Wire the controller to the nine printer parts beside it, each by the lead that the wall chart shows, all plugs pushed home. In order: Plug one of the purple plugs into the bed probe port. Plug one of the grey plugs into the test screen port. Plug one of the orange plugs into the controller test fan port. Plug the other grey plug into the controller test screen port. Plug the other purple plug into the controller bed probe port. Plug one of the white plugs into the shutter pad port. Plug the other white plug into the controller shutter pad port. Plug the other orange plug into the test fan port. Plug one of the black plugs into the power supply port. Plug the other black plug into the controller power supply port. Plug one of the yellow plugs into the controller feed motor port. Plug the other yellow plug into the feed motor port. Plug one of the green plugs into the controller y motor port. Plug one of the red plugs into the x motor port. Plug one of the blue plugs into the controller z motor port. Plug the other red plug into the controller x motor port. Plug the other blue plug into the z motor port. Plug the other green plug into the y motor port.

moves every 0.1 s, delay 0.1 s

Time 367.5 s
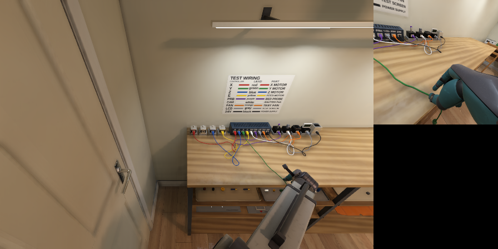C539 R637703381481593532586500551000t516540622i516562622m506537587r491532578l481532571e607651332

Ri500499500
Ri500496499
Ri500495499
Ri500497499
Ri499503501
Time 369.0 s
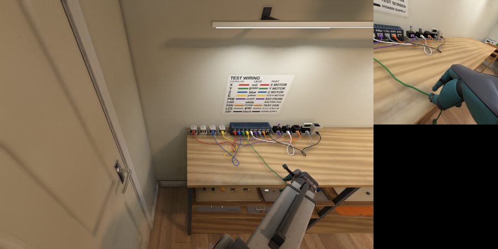C539 R637703381481593532586500551000t516539622i516562622m506537587r491532578l481532571e607651332

Ri501496499
hold
Ri499504501
Ri499506501
Ri499504501
Ri500501500
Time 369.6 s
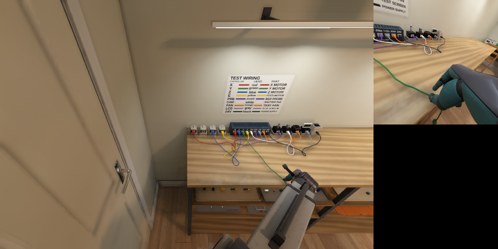C539 R637703381481593532586500551000t516539622i516564622m506537587r491532578l481532571e607651332

hold
Ri500499500
Rt499496500
Rt500491499i500502500
R499501501
R499504501t500494500
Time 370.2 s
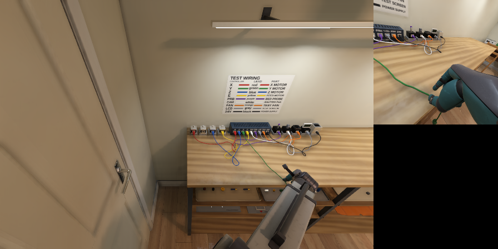C539 R637703381481593532586500551001t515534622i516564623m506536587r491532578l481532571e607651332

R499507501
R500508501
R500508501
R500507500
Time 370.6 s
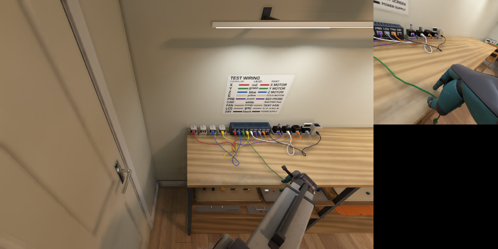C539 R637706381480593532586500551006t515530622i516565623m506536587r491532578l481532571e607653332

R499505500t500502500i500499500
R499503501t500506500i500496500
R499502501t500506500i501495499
Rt500506500i501495499
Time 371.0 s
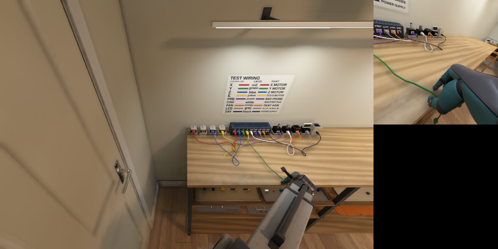C539 R637708381481593532586500551001t515533622i516563622m506536587r491532578l481532571e608655332

Rt500505500
Rt500505500i499503501
Rt500505500i499504501
Rt499505500
